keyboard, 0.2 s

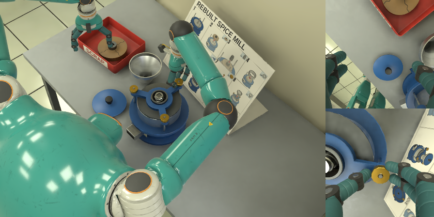R 65 1213 962, 0 100 0, 56 0 83, 24, tips 0 -22 145, 12 17 146, -12 22 146. L -236 1180 1095, 0 100 1, 100 0 7, 104, tips 0 61 146, 12 -60 147, -12 -60 147. Base. Camera 1382, 1 82 57, 100 -1 0

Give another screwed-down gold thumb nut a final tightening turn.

R> z13 thumb 0 -6 0 index 0 9 0 middle 0 5 0 L> z22 thumb 0 6 -3 index 0 -12 -4 middle 0 -12 -4
